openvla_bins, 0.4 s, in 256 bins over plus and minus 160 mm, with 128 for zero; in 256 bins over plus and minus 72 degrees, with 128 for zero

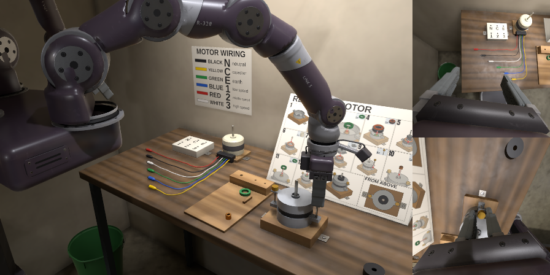R 271 146 830, 4 93 37, -30 36 -88, 24. L -360 -157 1177, 43 67 61, 64 25 -73, 94. Base. Camera 571, -5 -93 -37

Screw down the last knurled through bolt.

128 129 128 130 163 142 0 128 128 128 128 128 128 255 128 128 128
